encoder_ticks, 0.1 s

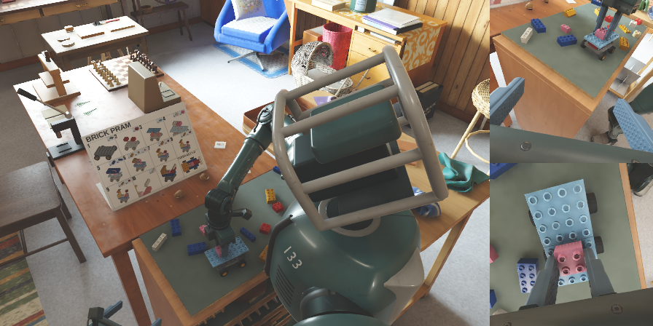R joints 62 71 -99 125 -120 67 27, 304 -285 93, 0 0 -100, -55 83 0, 31. L joints 57 19 -75 55 129 -69 84, 485 -21 149, -30 -84 -45, -94 34 0, 110. Torso joints 460. Base. Camera 169 450 1055, 6 -77 -64, -100 -7 -1
2755,2854,920,3468,686,2812,2358,31,2698,2260,1194,2678,3515,1262,3001,110,460,0,0,2048

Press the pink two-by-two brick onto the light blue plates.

2754,2853,920,3466,685,2811,2358,22,2698,2260,1194,2677,3515,1262,3001,110,460,0,0,2048
